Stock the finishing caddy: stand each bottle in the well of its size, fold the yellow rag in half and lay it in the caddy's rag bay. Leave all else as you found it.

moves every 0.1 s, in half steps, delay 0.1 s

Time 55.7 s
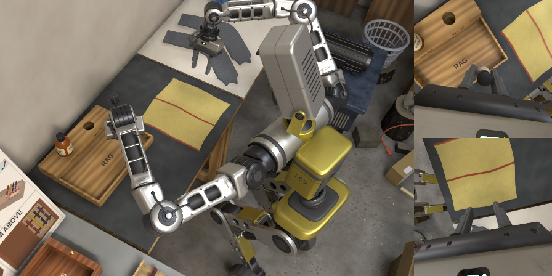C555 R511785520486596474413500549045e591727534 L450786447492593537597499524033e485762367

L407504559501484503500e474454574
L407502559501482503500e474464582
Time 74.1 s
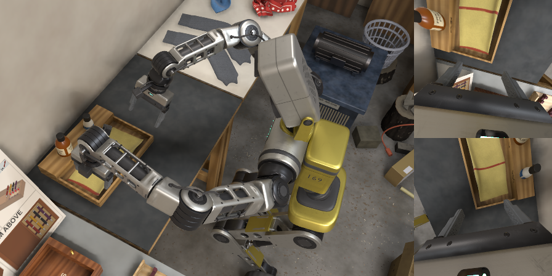C555 R466778460469594484415480549090e543731508 L434779404483598510585520451090e503739362

R500500500
hold
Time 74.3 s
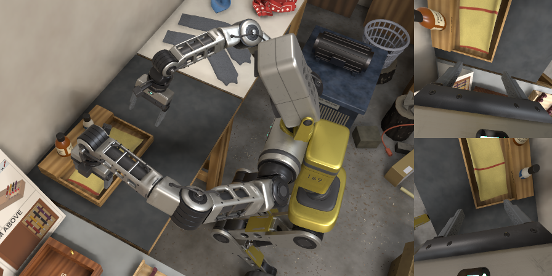C555 R466778460469594484415480549090e543731508 L434779404483598510585520451090e503739362

hold
hold
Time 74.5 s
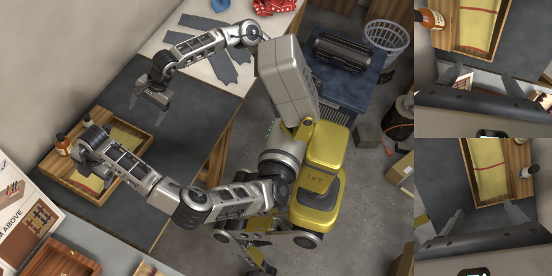C555 R466778460469594484415480549090e543731508 L434779404483598510585520451090e503739362

hold
hold
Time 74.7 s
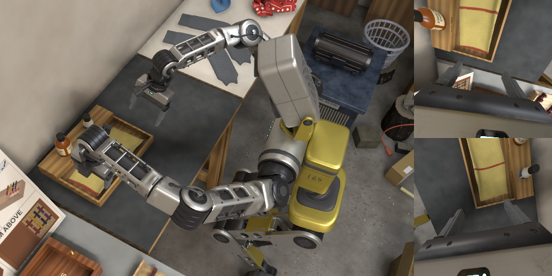C555 R466778460469594484415480549090e543731508 L434779404483598510585520451090e503739362

hold
hold
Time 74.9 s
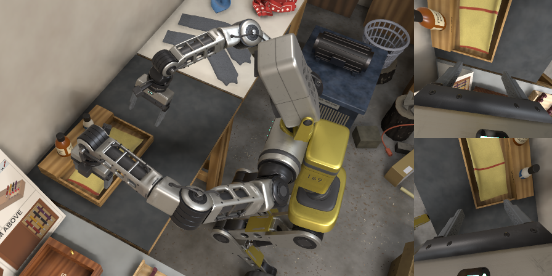C555 R466778460469594484415480549090e543731508 L434779404483598510585520451090e503739362

done
